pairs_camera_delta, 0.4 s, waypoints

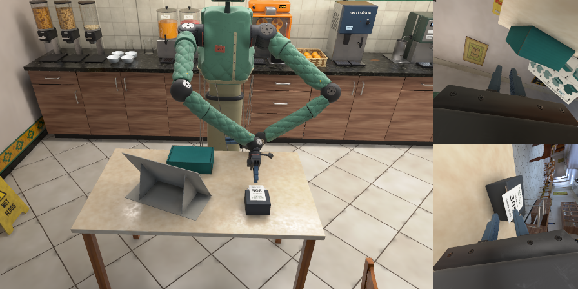R 208 185 1660, -2 89 -47, 1 -47 -89, 30. L 67 -23 1961, -100 5 -5, 8 67 -74, 18. Base. Camera 1136, 1 -84 -54

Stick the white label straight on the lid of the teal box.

R: position x=-3 y=+19 z=-24 | L: position x=-2 y=+0 z=+0 rotation rx=-0.1 ry=+0.0 rz=-0.1 | base forward=+0 left=+0 turn_left=+0.0
